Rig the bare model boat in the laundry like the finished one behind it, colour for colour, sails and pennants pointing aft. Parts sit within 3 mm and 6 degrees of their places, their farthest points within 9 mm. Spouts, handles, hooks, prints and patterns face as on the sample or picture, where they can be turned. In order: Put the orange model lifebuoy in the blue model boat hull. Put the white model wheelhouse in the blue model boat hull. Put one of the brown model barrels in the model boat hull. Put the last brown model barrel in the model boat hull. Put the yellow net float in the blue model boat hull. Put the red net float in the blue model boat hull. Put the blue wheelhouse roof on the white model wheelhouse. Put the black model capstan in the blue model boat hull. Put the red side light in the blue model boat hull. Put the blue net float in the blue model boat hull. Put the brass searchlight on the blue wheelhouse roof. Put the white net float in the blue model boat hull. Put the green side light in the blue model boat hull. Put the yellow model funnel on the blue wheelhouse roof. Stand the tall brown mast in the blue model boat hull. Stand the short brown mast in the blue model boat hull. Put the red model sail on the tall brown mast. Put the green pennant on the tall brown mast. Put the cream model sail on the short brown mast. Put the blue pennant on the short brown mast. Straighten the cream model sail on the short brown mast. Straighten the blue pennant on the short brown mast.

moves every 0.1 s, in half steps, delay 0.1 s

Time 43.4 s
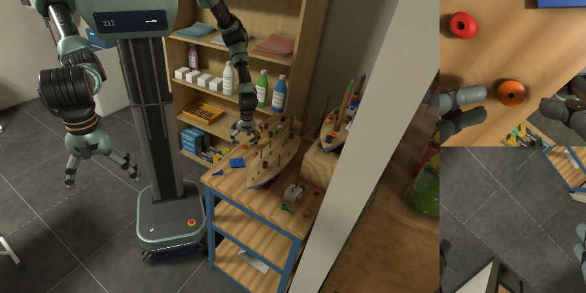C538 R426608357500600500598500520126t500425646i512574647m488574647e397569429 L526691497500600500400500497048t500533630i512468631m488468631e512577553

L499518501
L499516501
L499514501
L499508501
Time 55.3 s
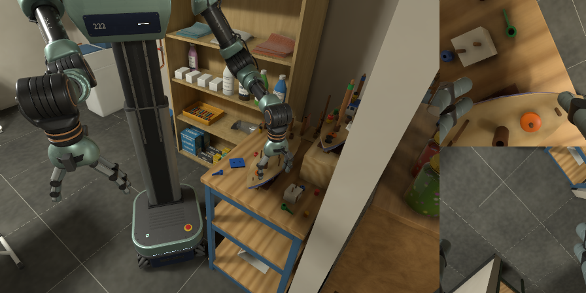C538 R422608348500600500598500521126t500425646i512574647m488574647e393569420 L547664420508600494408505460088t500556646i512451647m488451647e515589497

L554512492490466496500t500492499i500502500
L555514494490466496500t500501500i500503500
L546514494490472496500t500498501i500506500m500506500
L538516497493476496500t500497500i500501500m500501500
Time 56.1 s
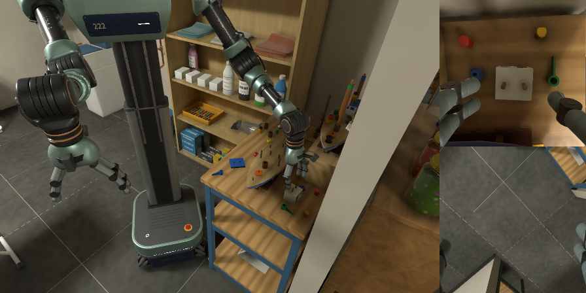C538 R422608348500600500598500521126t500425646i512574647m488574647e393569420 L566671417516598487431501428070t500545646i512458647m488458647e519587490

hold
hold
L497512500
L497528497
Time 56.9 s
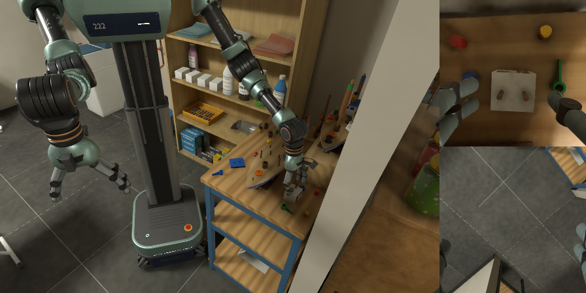C538 R422608348500600500598500521126t500425646i512574647m488574647e393569420 L566678416516598487431502428072t500545645i512457647m488456647e516587485

L497528503
L496524502
L497514500
hold
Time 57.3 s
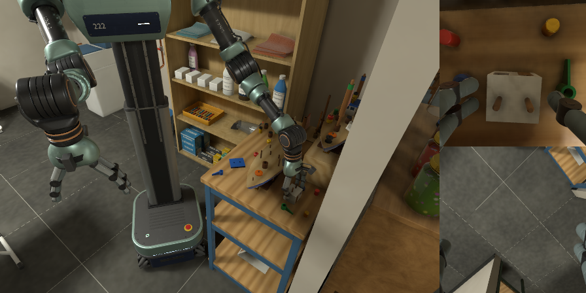C538 R422608348500600500598500521126t500425646i512574647m488574647e393569420 L566685416516598487431502428072t500545645i512457647m488456647e515587479

L497498503
hold
Lt500496500i500504500m500504500
Lt500495500i500505500m500505500
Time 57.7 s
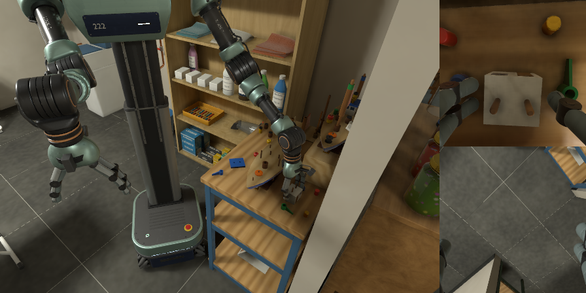C538 R422608348500600500598500521126t500425646i512574647m488574647e393569420 L566686416517598487431502428072t500545645i512457647m488456647e515587478

Lt500495500
Lt500495500i500505500m500505500
Lt500495500i500505500m500505500
Lt500495500i500505500m500505500
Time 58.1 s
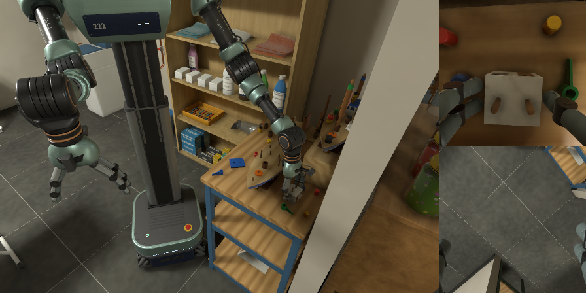C538 R422608348500600500598500521126t500425646i512574647m488574647e393569420 L566686416517598487431502428062t500540645i512461647m488461647e515587479

Lt500495500i500505500m500505500
Lt500495500i500505500m500505500
Lt500495500i500505500m500505500
Lt500497499i500502499m500502499
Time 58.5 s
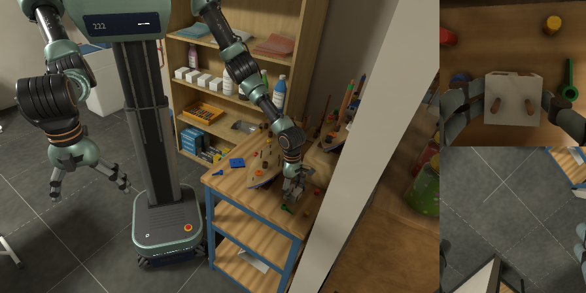C538 R422608348500600500598500521126t500425646i512574647m488574647e393569420 L566686416517598487431502428051t500535646i512467647m488467647e515587479

Lt500491498i500507498m500507498
Lt500485496i500512497m500511497
L499492501t500483496i500513498m500513498
L499476501t500482496i500513498m500513498
L499454501t500483496
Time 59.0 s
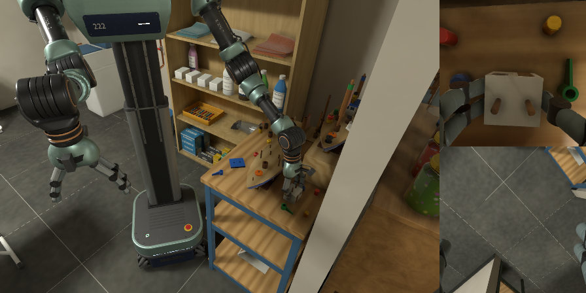C538 R422608348500600500598500521126t500425646i512574647m488574647e393569420 L566686416517598487431502428049t500534645i512468646m488468646e515587479

L499428504500504500500
L499406510503508500500
L498404517506518500500
L497414521507528501500
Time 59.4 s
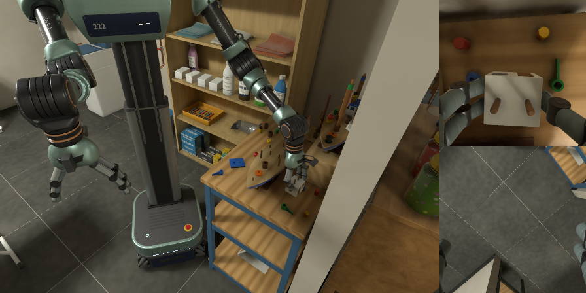C538 R422608348500600500598500521126t500425646i512574647m488574647e393569420 L566675417517598487430502429049t500533645i512467647m488468646e518587489

L498442526508536500500
L500472527508540500500
L500490527507538501500
L500492527507538501500
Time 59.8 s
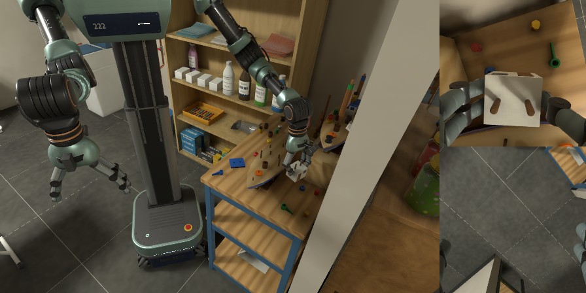C538 R422608348500600500598500521126t500425646i512574647m488574647e393569420 L566660422514598489414506449049t500533645i512467647m488468646e524583498

L500492530510538501500
L500492527508538500500
L501492528507540501500
L498492528506540503500
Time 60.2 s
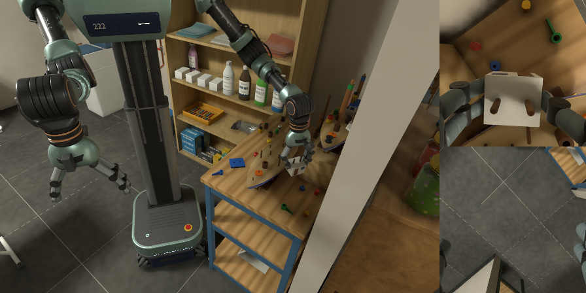C538 R422608348500600500598500521126t500425646i512574647m488574647e393569420 L567659427511599492404508475049t500533645i512467647m488468646e527581502

L500492530507538501500
L498494528507538501500
L500492527506538503500
L500492527506540503500
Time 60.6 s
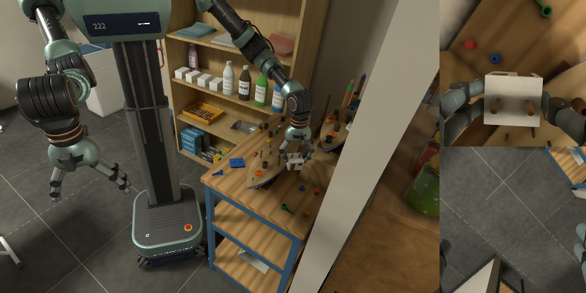C538 R422608348500600500598500521126t500425646i512574647m488574647e393569420 L567658433507600494400508504049t500533645i512467647m488468646e530578506

L501492528506538503500
L500494530506538503500
L500492530503540503500
L498492528503540503500
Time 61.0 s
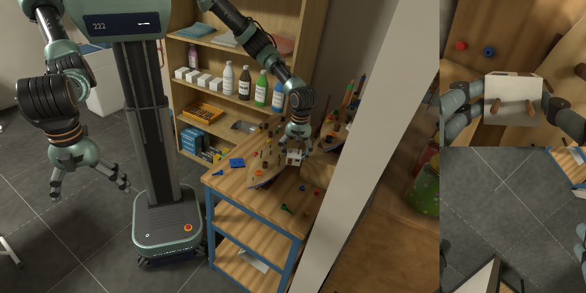C538 R422608348500600500598500521126t500425646i512574647m488574647e393569420 L567657439504600497405505532049t500533645i512467647m488468646e532574510

L500492527504538504500
L500492527504538504500
L501492528503538503500
L498492528503540503500
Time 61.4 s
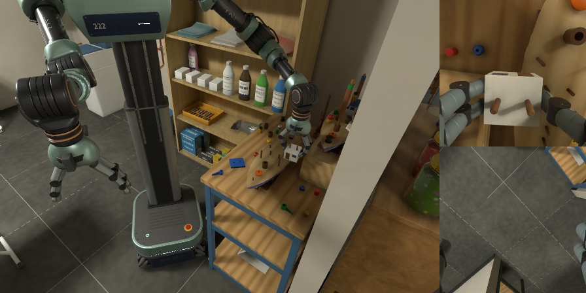C538 R422608348500600500598500521126t500425646i512574647m488574647e393569420 L567657444501600498416502555049t500533645i512467647m488468646e535570513

L498492528503540503500
L498492528503538506500
L500492530503538506500
L501492528502538504500
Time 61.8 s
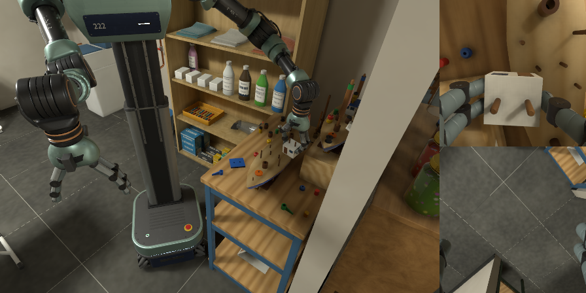C538 R422608348500600500598500521126t500425646i512574647m488574647e393569420 L568655450498600501438498579049t500533645i512467647m488468646e538566516

L500494530502540504500
L498492528500540506500
L498492528502538507500
L500492527502538507500
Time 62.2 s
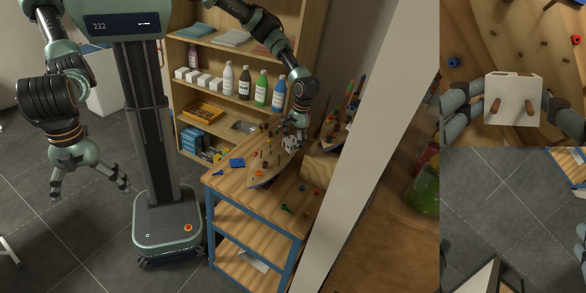C538 R422608348500600500598500521126t500425646i512574647m488574647e393569420 L568655455495600503460495592049t500533645i512467647m488468646e540561519

L500492527500538506500
L500492530500538506500
L500492530500540506500
L498492528499540507500
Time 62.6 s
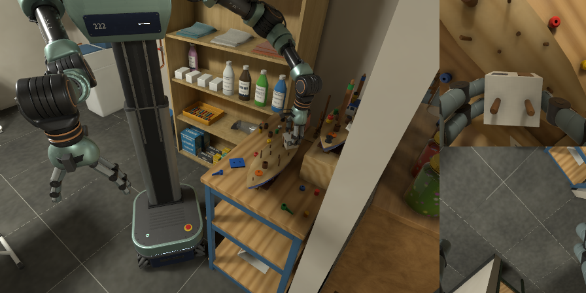C538 R422608348500600500598500521126t500425646i512574647m488574647e393569420 L568654461491599506491493599049t500533645i512467647m488468646e542556520

L498492528499538507500
L500492530499538507500
L500492530499538507500
L500492530499540507500
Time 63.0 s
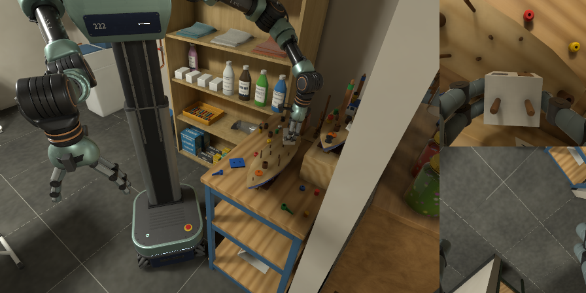C538 R422608348500600500598500521126t500425646i512574647m488574647e393569420 L569653467488599508519494598049t500533645i512467647m488468646e544551521

L498494528497540509500
L500496527497538509500
L500502527497534509500
L499508524497530506500
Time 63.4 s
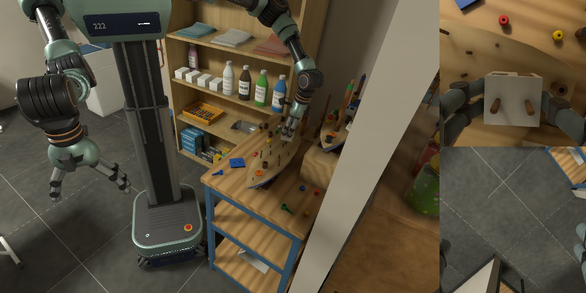C538 R422608348500600500598500521126t500425646i512574647m488574647e393569420 L569652473485598510547498588049t500533645i512467647m488468646e546547522

L498520517499522504500
L498524511499514501500
L496516504
L497504503
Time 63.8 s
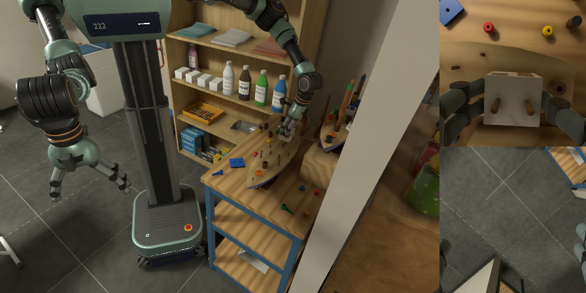C538 R422608348500600500598500521126t500425646i512574647m488574647e393569420 L569657476483598512561501579049t500533645i512467647m488468646e543552523

hold
hold
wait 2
L497502503
L497510503
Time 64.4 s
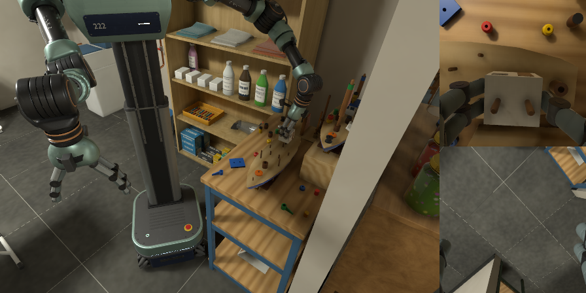C538 R422608348500600500598500521126t500425646i512574647m488574647e393569420 L569657476483598512561501579049t500533645i512467647m488468646e543553523

L497516503
L497516503499502501500
L496514502
L496516502500500500500
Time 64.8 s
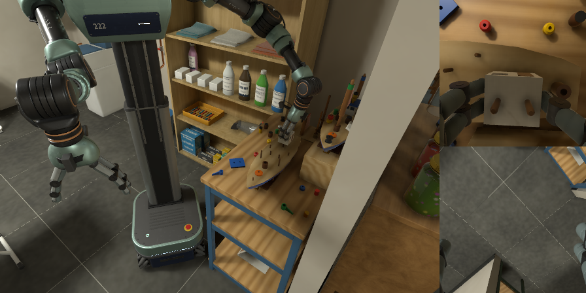C538 R422608348500600500598500521126t500425646i512574647m488574647e393569420 L569661476483598512562502579049t500533645i512467647m488468646e541558523

L496518502
L499518501
L497522503
L497522503
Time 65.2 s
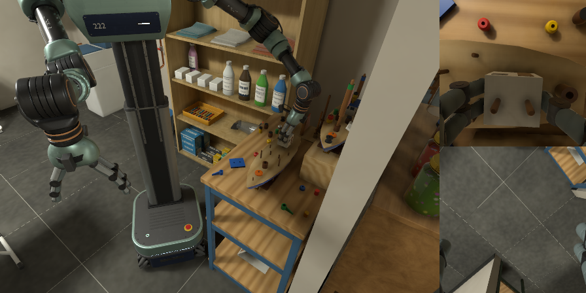C538 R422608348500600500598500521126t500425646i512574647m488574647e393569420 L569664476483598512562502579048t500533645i512467646m488468646e538563522

L496516502
hold
hold
hold
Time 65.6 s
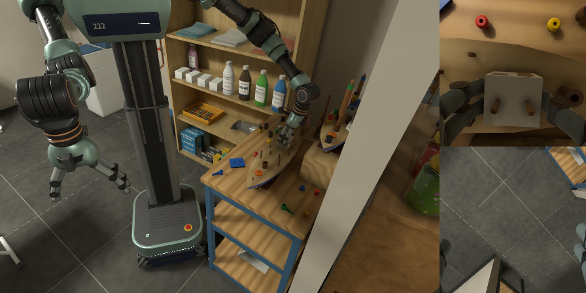C538 R422608348500600500598500521126t500425646i512574647m488574647e393569420 L569667476483598512562501579048t500533645i512467647m488467646e536566520

Lt500488497i500510498m500510498
L496500502t500496500i500504500m500503500
L496498502t500501500i500499500m500499500
L497496503t500502500i500498500m500498500
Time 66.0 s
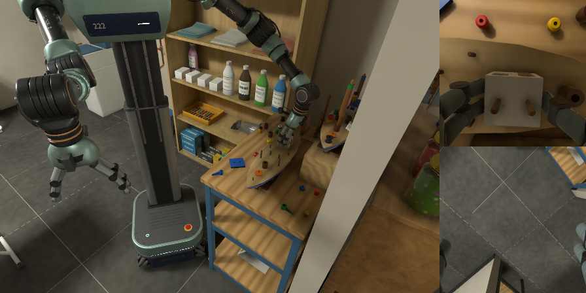C538 R422608348500600500598500521126t500425646i512574647m488574647e393569420 L569667476483598512562502579050t500534645i512467647m488467647e536566520

Lt500502500i500496500m500496500
Lt500503500i500496500m500496500
Lt500505500i500495500m500495500
L497494503t500504500
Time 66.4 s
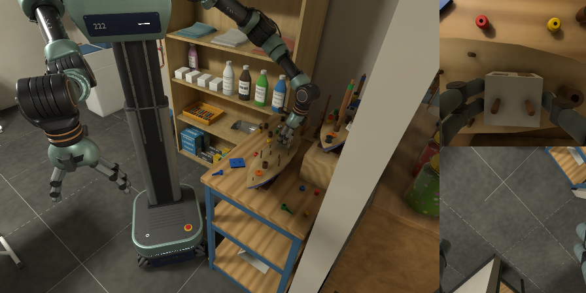C538 R422608348500600500598500521126t500425646i512574647m488574647e393569420 L569667476483598512562502579055t500537645i512464647m488464647e537565521

L499478501
L493460502500498497500
L468454503498492493500
L435464508497486492500
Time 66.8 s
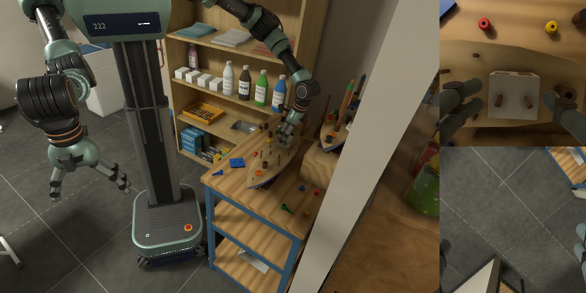C538 R422608348500600500598500521126t500425646i512574647m488574647e393569420 L568662476484598511561501580062t500540645i512461647m488461647e539561522

L407490517495480490500
L398514531494474486500
L410526556492470485500
L433530577491472486500
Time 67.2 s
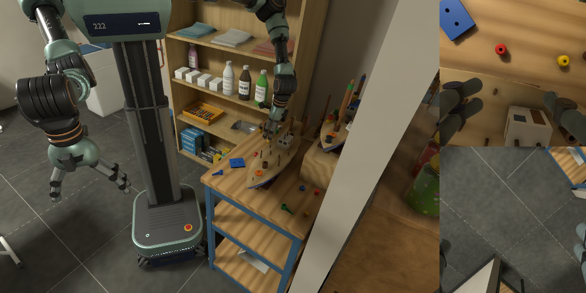C538 R422608348500600500598500521126t500425646i512574647m488574647e393569420 L552661480491599507550498587062t500540645i512461647m488461647e544544528

L454534585493476490500
L472538575494480492500
L483538550497486494500
L491534527
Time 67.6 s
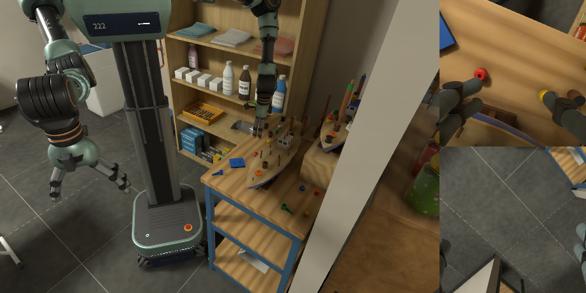C538 R422608348500600500598500521126t500425646i512574647m488574647e393569420 L542670496499600500533500594062t500540645i512461647m488461647e541542536

L495520509499498499500
hold
hold
hold
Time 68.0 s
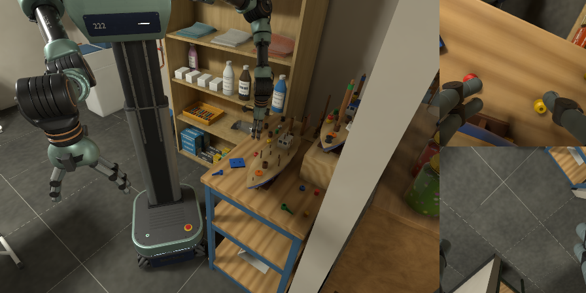C538 R422608348500600500598500521126t500425646i512574647m488574647e393569420 L541674498500600500531501595062t500540645i512461647m488461647e534549542

hold
B492505508
B479512522
L500498506500500500500 B465520536
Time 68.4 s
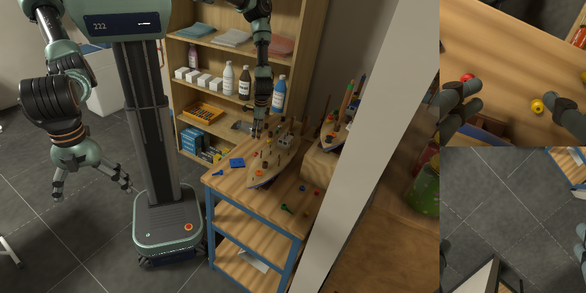C538 R424609349500600501597500522126t500425646i512574647m488574647e394569420 L542673501500600500530500596062t500540645i512461647m488461647e535549544

B456524545
L504502516 B455525546
B462521540
B474515527
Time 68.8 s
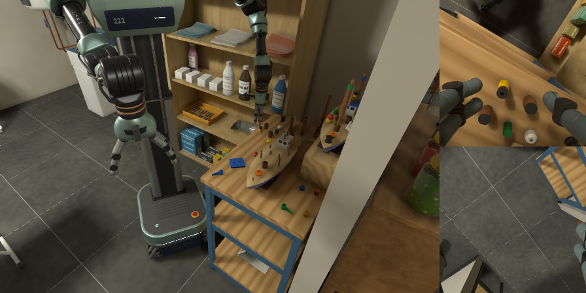C538 R450607374499600500594501534126t500425646i512574647m488574647e409569438 L547674539499600499518501598063t500540645i512461647m488461647e534549576

hold
hold
hold
hold
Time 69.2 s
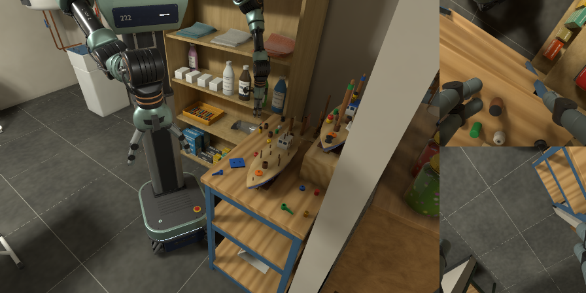C538 R454608378500600500593500537126t500425646i512574647m488574647e414568444 L546673547500600500514500599063t500540645i512461647m488461647e533549589

hold
hold
hold
hold
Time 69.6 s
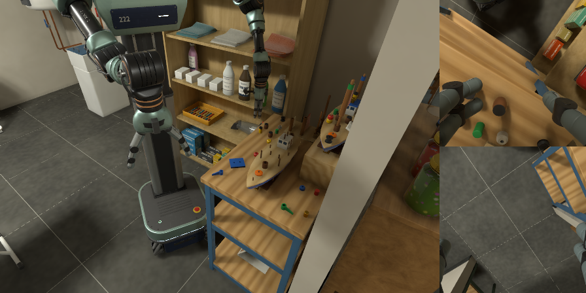C538 R455607379500600500593500537126t500425646i512574647m488574647e414569444 L547674547500600500514500599063t500540645i512461647m488461647e533549588

hold
hold
L499498498
L506502501500494500500
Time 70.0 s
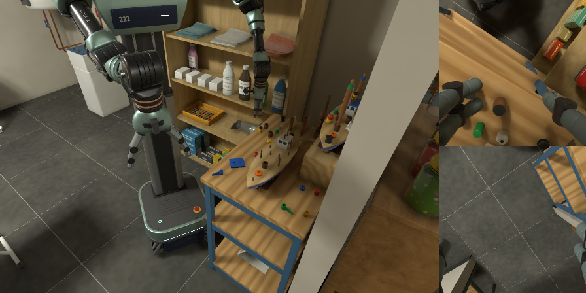C538 R454608378500600500593500537126t500425646i512574647m488574647e414569444 L547674546500600500514500599063t500540645i512461647m488461647e533549589

L512504499497490500500
L518506491497484500500
L526508485497478500500
L530512480499474498500
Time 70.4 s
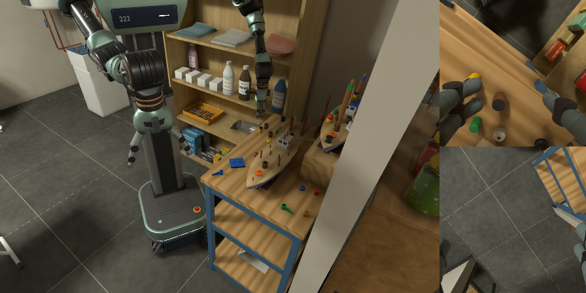C538 R455608379500600500593500537126t500425646i512574647m488574647e414569444 L550675545499600499505501600063t500540645i512461647m488461647e532551588

L534516479499472498500
L531516481497474500500
L525516486497478500500
L518518491497484500500
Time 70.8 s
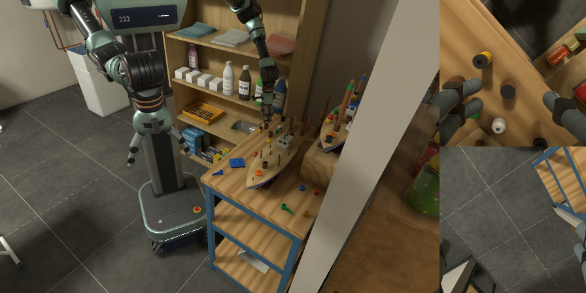C538 R455608378500600500593500537126t500425646i512574647m488574647e414569444 L557679540500600497486503599063t500540645i512461647m488461647e530558586

L511516494499488498500
L505510496499494498500
L499502498
hold
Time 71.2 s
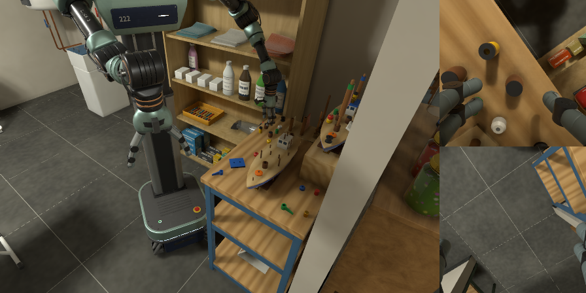C538 R455608378500600500593500537126t500425646i512574647m488574647e414569444 L560682539501600496479504598063t500540645i512461647m488461647e527564584

hold
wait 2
L498498504
hold
hold
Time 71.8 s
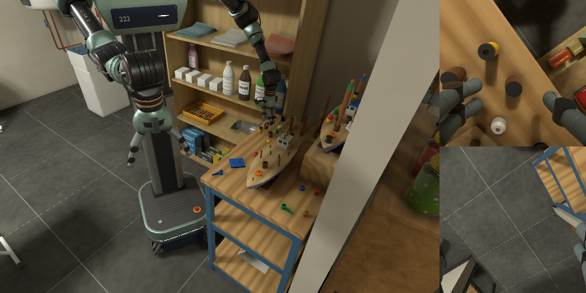C538 R455608378500600500593500537126t500425646i512574647m488574647e414569444 L560682539501600496479504598063t500540645i512461647m488461647e527564584

hold
L498500501t500495500i500505500m500505500
L498502501
L497504502t500495500i500505500m500505500
L497504502t500495500i500505500m500505500
L498508501t500495500i500505500m500505500
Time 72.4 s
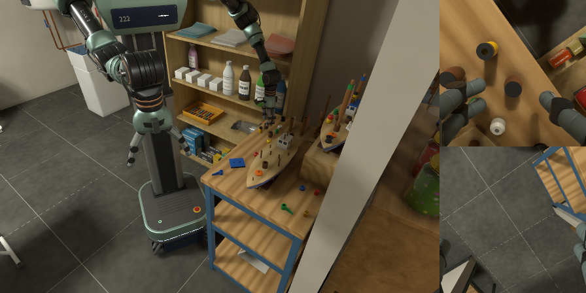C538 R455608378500600500593500537126t500425646i512574647m488574647e414569444 L560683540501600496479504598054t500536645i512465647m488465647e527565584

L498514501t500495500i500505500m500505500
L500520503t500495500i500505500m500505500
L498522504t500495500i500505500m500505500
L498522501t500495500i500505500m500505500
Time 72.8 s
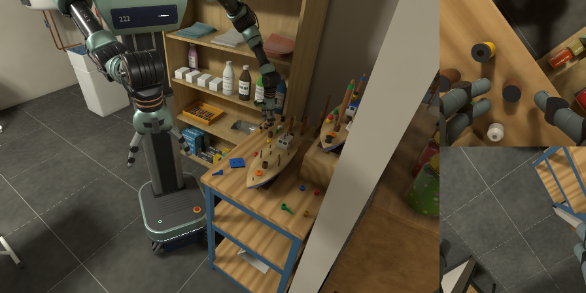C538 R455608378500600500593500537126t500425646i512574647m488574647e414569444 L560686540501600496479504598043t500530645i512470647m488470647e524568582

L497522500t500495500i500505500m500505500
L497512500t500495500i500505500m500505500
Lt500495500i500505500m500505500
Lt500495500i500505500m500505500
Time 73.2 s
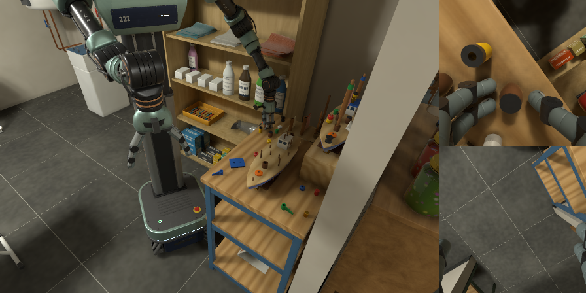C538 R455608378500600500593500537126t500425646i512574647m488574647e414569444 L560691540501600496479504598033t500525645i512475647m488475647e522573580

Lt500495500i500505500m500505500
Lt500495500i500505500m500505500
Lt500495500i500505500m500505500
Lt500495500i500505500m500505500
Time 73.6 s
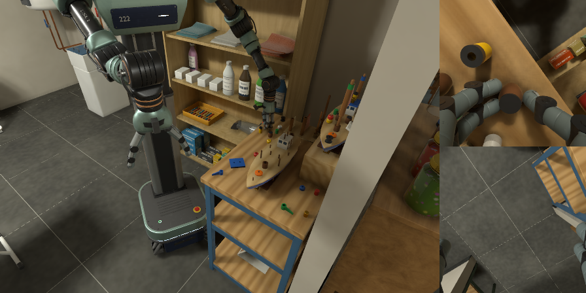C538 R455608378500600500593500537126t500425646i512574647m488574647e414569444 L560691540501600496479504598020t500519645i512481647m488481647e522573580

L498494501t500499500i500501500m500501500
L497480500t500494497i500505498m500505498
L499462496t500488494i500509496m500509496
L497442482499504498500t500484493i500512495m500513495
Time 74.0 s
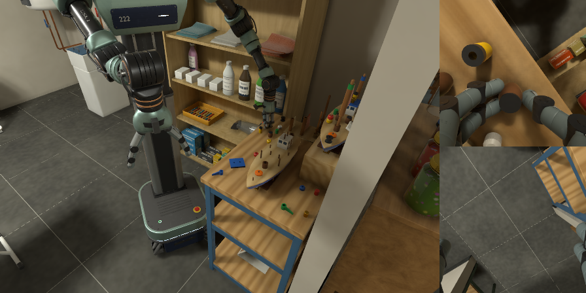C538 R455608378500600500593500537126t500425646i512574647m488574647e414569444 L560689540501600496479504598017t500517646i512483647m488483647e523571581

L493430465500508500500m500511496
L488432438500512500500i500512495m500511496
L487442420500514500500
L487454404500518500500
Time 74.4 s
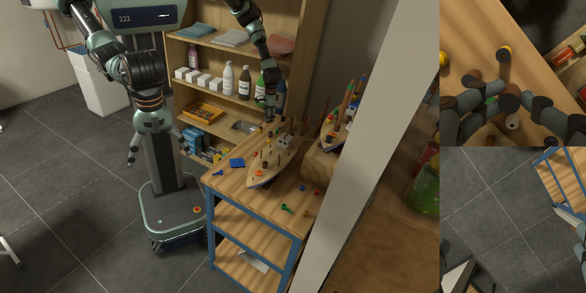C538 R455608378500600500593500537126t500425646i512574647m488574647e414569444 L559677533501600496484504599014t500515645i512484646m488485646e530561583

L487464400500520500500
R497498502 L485470398498520501500
L485472398498520501500
L485474401500520500500
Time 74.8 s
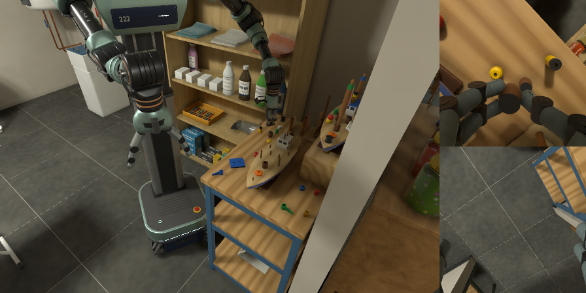C538 R455608378500600500593500537126t500425646i512574647m488574647e414569444 L557669512500600496498504600014t500515645i512484646m488485646e530568577

L484472397500520500500
L485472398500518500500
L486472395499520498500
L485474398499520498500
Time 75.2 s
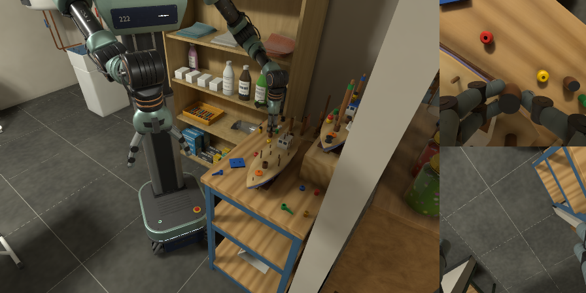C538 R455608378500600500593500537126t500425646i512574647m488574647e414569444 L554663490499600496512504599014t500515645i512484646m488485646e524582563

L485476401500518500500
L487484410500518500500
L487496424499516498500
L490510450499510498500
